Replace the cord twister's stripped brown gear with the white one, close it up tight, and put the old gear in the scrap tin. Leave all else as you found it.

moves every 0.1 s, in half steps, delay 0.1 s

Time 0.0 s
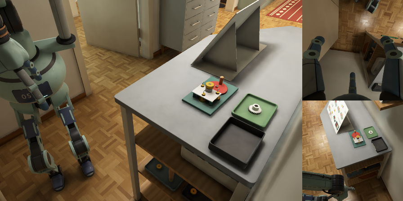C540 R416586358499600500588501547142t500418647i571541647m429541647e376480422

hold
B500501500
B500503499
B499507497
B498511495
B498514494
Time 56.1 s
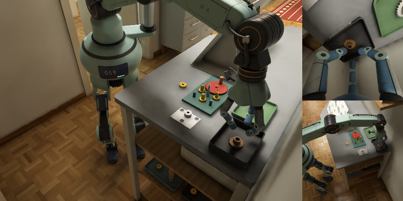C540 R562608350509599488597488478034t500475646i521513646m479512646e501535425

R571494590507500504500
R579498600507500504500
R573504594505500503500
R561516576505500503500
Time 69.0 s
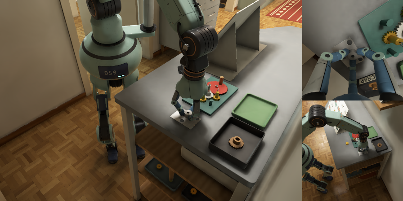C540 R528623378499600501597501476021t500482648i517510648m485509647e486509433

R500502500t500507497i492495496m508495496
Rt500512494i486492492m513492492
Rt500514493i483490490m517490490
R500494500m516490490
R500482500
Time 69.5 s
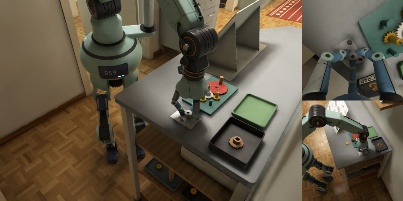C540 R528624378499600501597501476019t500483647i516509646m486509646e486509433

R500460500
R500432500
R502420504
R506422509
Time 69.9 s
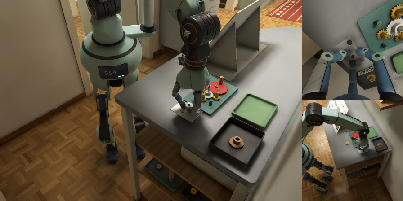C540 R528613378499600500597501476018t500483647i516509646m486509646e484505435

R518438521
R536454537
R554472557
R569488574
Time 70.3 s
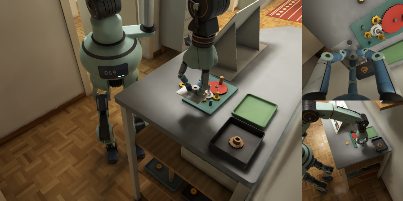C540 R536600386499600500597501476018t500483647i516509646m486509646e483498443

R569502574
R556514561
R539520543
R519522522
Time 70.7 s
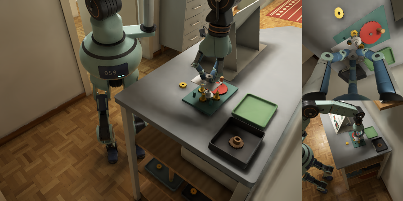C540 R548602399499600500597501476018t500483647i516509646m486509646e488498447

R507516507
R502508501
R500502500
hold
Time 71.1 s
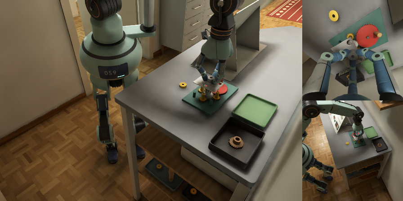C540 R549605400499600500597501476018t500483647i516509646m486509646e490499447

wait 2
R500502500
R500506500
R501508498500498500500
R499510497
R498510499
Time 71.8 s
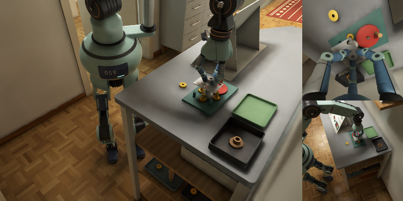C540 R549606400499600501597501477018t500483647i516509646m486509646e490500447

R500512500
R500510500
R500510500
R500510500
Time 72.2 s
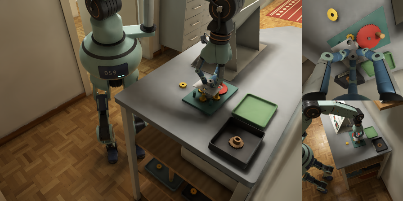C540 R549608400499600501597501477018t500483647i516509646m486509646e491500446

R500512500
R500512500
R500512500
R500512500
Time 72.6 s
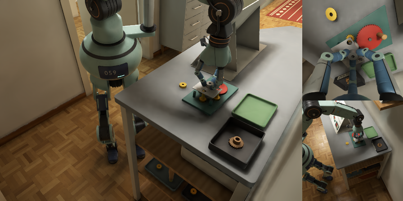C540 R549611400499600501597501477018t500483647i516509646m486509646e492501445

R500510500
R500510500
R500510500
R500510500i485490491m515489491
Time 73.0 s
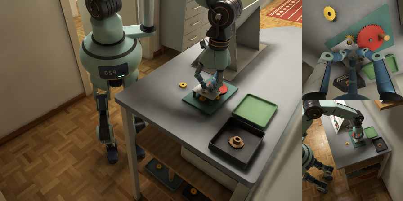C540 R549613400499600501597501477018t500483647i516509646m486509646e492502445

R500510500
R500508500
hold
hold
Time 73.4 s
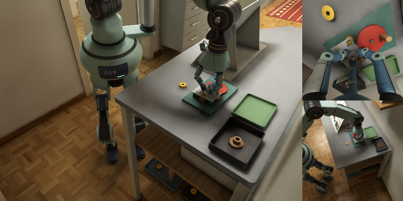C540 R549615400499600500597501477018t500483646i516509646m486508646e493503444

R500500500
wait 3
R500502500t500508496i491494495m509494495
R500504500t500501499i498499499m502499499
Rt500498500i501501500m499501500
R500502500t500496500i503502500m497502500
R500490500t500492500i507504500m492504500
R499476502500498500500t500491500i507504500m491505500
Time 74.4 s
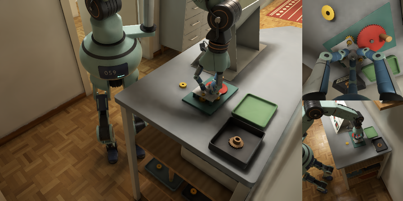C540 R549615400499600500597501477023t500481646i518510646m484509646e493503444

R499458502500490500500t500495500i504502500m494503500
R495448504500480500500
R482456517500462500500
R465468533500446500500
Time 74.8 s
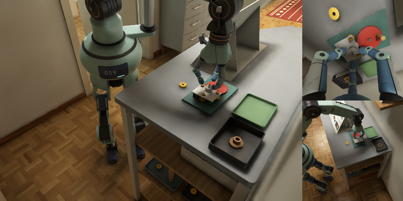C540 R549607400499600500599501485038t500473646i523513646m477513646e490500447

R445482550500440500500
R432496563500440500500
R434514563500438500500
R447532550500440500500
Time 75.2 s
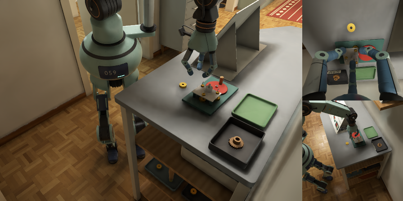C540 R538603411500600500596500528038t500473646i524513646m477513646e481490454

R466550531501438503500
R480556516501438503500
R493548507500440500500
R498532503500444500500
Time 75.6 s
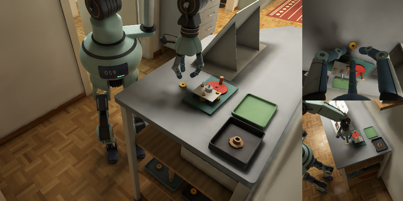C540 R529612418499600499573501568038t500473646i524513646m477513646e479489455

R500514500500464500500
R500504500
R500500500500498500500
R500500500
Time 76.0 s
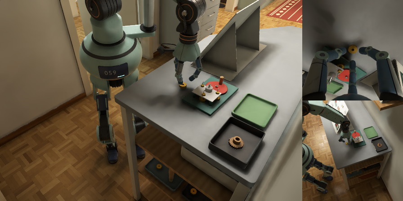C540 R529616419499600500552501585038t500473646i524513646m477513646e480490454

hold
hold
R500510500
R500520500
R500530500
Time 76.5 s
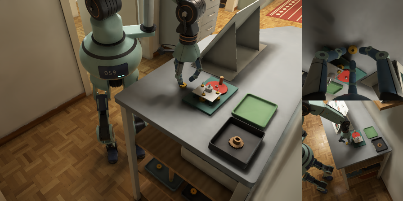C540 R529618419499600500552501585038t500473646i524513646m477513646e481491453

R500534500
R500530500
R500518500
R500508500
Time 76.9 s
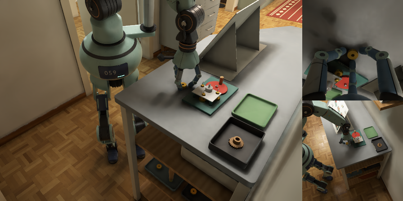C540 R529624419499600500552501585038t500473646i524513646m477513646e484494451

hold
hold
Rt500505500i496498500m504498500
hold
Rt500505500
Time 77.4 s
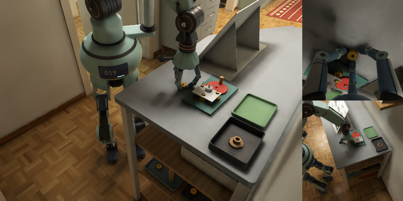C540 R529624419499600500552501585034t500476647i522513646m478513646e484494450

Rt500505500i496498500m504498500
Rt500505500i496498500
Rt500505500m504498500
Rt500499500i501500500m504498500
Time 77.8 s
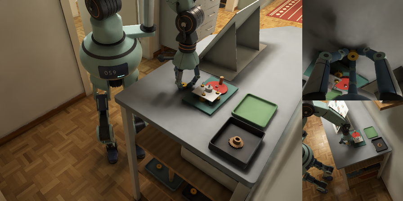C540 R529624419499600499552501585026t500480647i519511647m482511646e484494450

Rt500505498i495496498m505497498
Rt500510495i488493494m511493494
Rt500514493i483490491m515491491
R500494500t500513494
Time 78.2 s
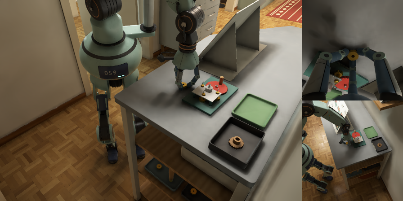C540 R529624419499600500552501585023t500482646i518510646m484510646e484494450

R500478500i484491492
R500452500500482500500
R500424500500452500500
R508414495500432500500
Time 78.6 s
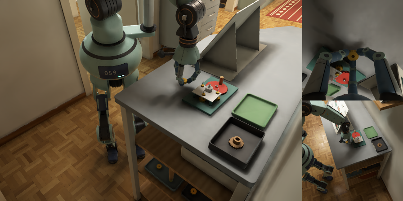C540 R529617419499600499543501590022t500482646i518510646m484510646e482492452

R520422484500426500500
R539442465500424500500
R560464443500424500500
R569488435500426500500
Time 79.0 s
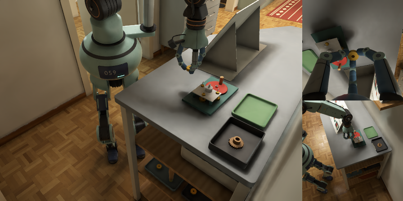C540 R535602413500600499489501599022t500482646i518510646m484510646e478488456

R570506433500424500500
R553516450498436499500
R530522471498454499500
R512516489499476497500
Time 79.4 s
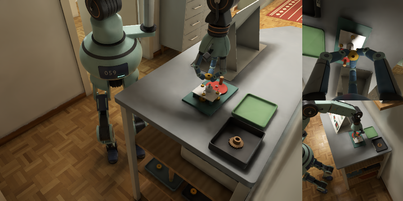C540 R548604401500600500442500582022t500482646i518510646m484510646e488497448

R504508498499490497500
R500502500
hold
hold
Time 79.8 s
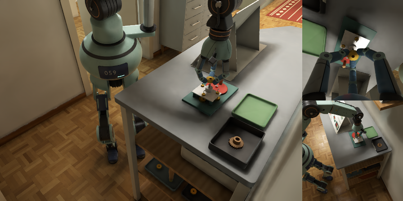C540 R549605400501600499436501577022t500482646i518510646m484510646e489499447

hold
R500502500
R503506499
R503508499i484492492m513491493
R503510499
R500512500
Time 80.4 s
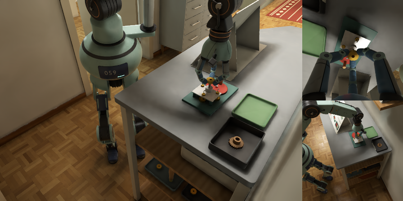C540 R549606400501600499436501577022t500482646i517510646m484510646e490499447

R500512500
R500510500
R500510500
hold
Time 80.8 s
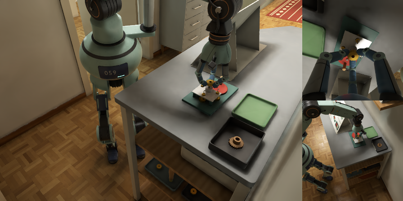C540 R550609400501600499436501577022t500482646i517510646m484509646e491500446

R500502500
hold
hold
R500500500500550500500
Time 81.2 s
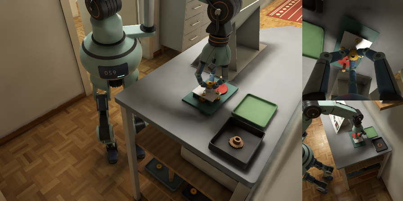C540 R549610400501600499436501577022t500482646i517510646m484509646e491501446

R500500500500600500500
R500500500502616501500
R500500500502620501500
R500500500502620501500
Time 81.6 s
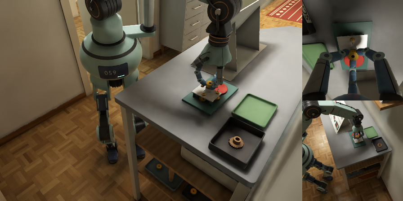C540 R549610400500600499489501599022t500482646i517510646m484510646e491501446

R500500500502618501500
R502500501502620501500
R502500501500620500500
R502500501500618500500
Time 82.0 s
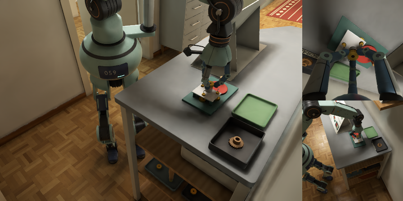C540 R549610400499600500572501570022t500482646i517509646m484510646e491501446

R502500501502620501500
R502500501502618501500
R503500499500618500500
R503500499500618500500
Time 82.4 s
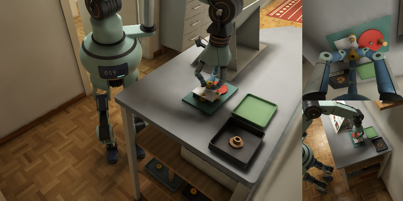C540 R549610400499600500599501488022t500482646i517509646m484509646e492501445

R503500499500618500500
R503500499500620500500
R503500499501620498500
R503500499501618498500
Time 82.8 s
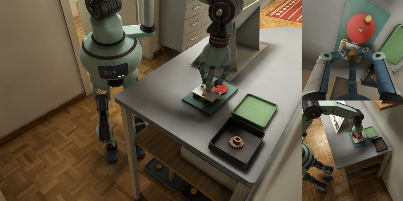C540 R549610400499600500553501415022t500481646i517509646m484509646e492501445

R503500499500620500500
R501500498500622500500
R501500498500620500500
R501500498500620500500
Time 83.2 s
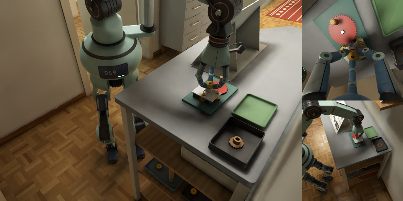C540 R549610400500600501467501405022t500482646i517510646m483509646e491501445

R501500498500618500500
R501500498500620500500
R501500498500620500500
R501500498500622500500m514491492
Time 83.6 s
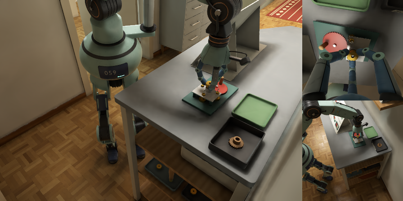C540 R549610400501600500406501466022t500482646i516510646m483509646e491501446

R501500498500612500500
R501500498500568500500
hold
R500500500500504500500
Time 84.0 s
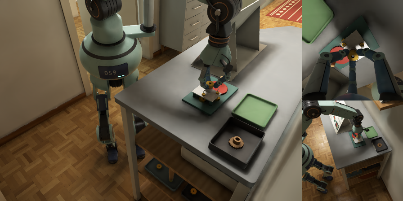C540 R549610400501600499408501539022t500482646i516510646m483509646e491501446

hold
Rt500509496i489494495m511493494
Rt500503499i496498499m504498499
R497498501500490500500t500499500i501501500m499501500
R497498501500448500500t500497500i502501500m497501500
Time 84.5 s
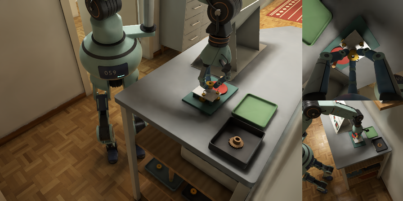C540 R549610400501600499408501540023t500481646i517511646m483510646e491501446

R498500499500404500500t500497500i503502500m497502500
R500500500500384500500
R500500500500382500500i501500500m499501500
R500500500498382499500t500498500
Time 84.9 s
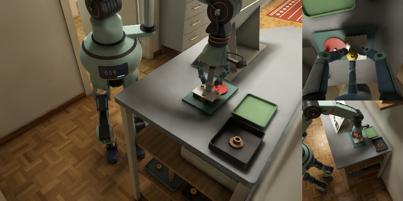C540 R549610400500600500404500471030t500478647i520512646m480511646e491501446

R500500500499382497500i501500500
R500500500500380500500
R500500500500380500500m499501500
R500500500500382500500
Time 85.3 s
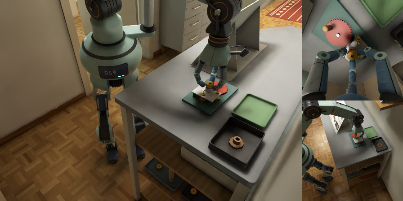C540 R549610400500600501473501404032t500476647i521512646m479512646e491501446

R500500500500380500500
R500500500500380500500
R500500500500378500500
R500500500498380499500
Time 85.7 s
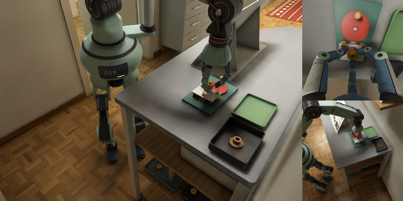C540 R549610400499600501549501413033t500476647i521512646m479512646e491501445

R500502500498380499500
R500500500500380500500
R500500500500382500500
R500500500500382500500
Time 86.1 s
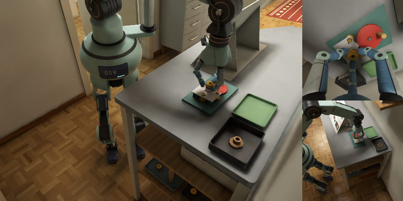C540 R549610400499600500599501484033t500476647i521512646m479512646e491501446

R500500500500380500500
R500500500498382499500
R500500500498380499500
R500500500500380500500
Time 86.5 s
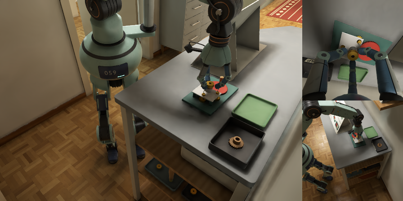C540 R549610400500600499565501576033t500476647i521512646m479512646e491501446

R500500500500382500500
R500500500498380499500
R499500502498380499500
R499500502498380499500
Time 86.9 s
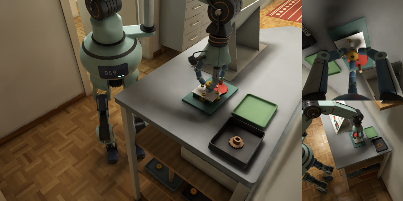C540 R549610400500600499493501600033t500476647i521512646m479512646e491501446

R500500500500388500500
R501500498500430500500
R501500498500476500500
hold
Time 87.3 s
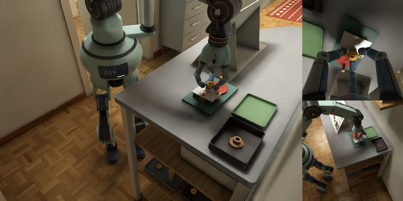C540 R549610400500600500434501575033t500476647i521512646m479512646e491501446

hold
Rt500505500i496497500m504498500
R500500500500502500500
Rt500505500i496498500m504498500
Rt500501500i496498500m504498500
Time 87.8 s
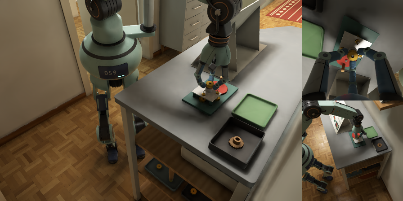C540 R549610400500600500434500575027t500479647i518510647m481511646e491501446

Rt500504498i496498498m504498498
R499500502500508500500t500509496i490494495m510494495
R500500500500550500500t500513494i485491491m515491492
R500500500500594500500t500514494i484491492m515491492
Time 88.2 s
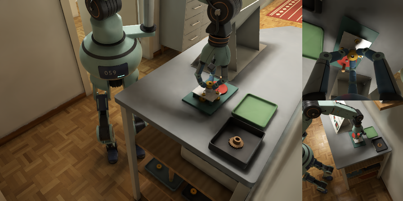C540 R549610400500600499440501580023t500481647i517509646m483510646e491501446

R500500500500616500500t500513494i484492492
R500498500500622500500m514490492
R500498500502622501500
R500500500502620501500
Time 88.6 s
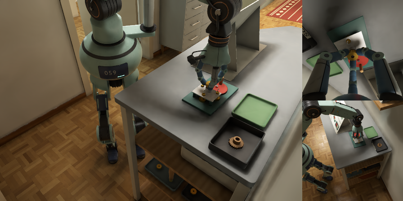C540 R549610400500600499521501598022t500482646i517509646m484511646e491501446

R500500500500620500500
R500498500500620500500
R500498500502620501500
R500500500502620501500
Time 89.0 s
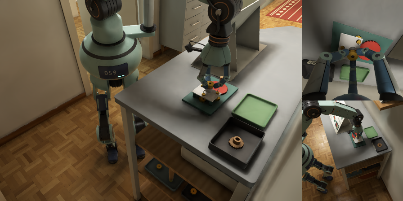C540 R549610400499600499590501544022t500482646i517509646m484511646e491501446

R500500500500620500500
R500498500500622500500
R500498500502620501500
R500500500502618501500i483493491m513489492
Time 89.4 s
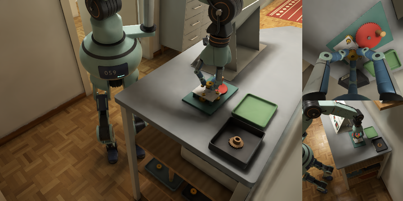C540 R549610400499600501585501447022t500482646i517509646m484511646e492501445

R498500499500618500500
R498498499500620500500
R498498499500618500500
R498500499500622500500
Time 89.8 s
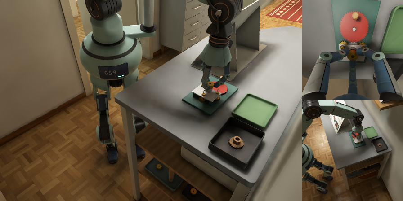C540 R549610400500600501512501401022t500481646i517509646m484510646e491501445

R498500499500620500500
R498498499500620500500
R498498499502618501500
R498500499502618501500
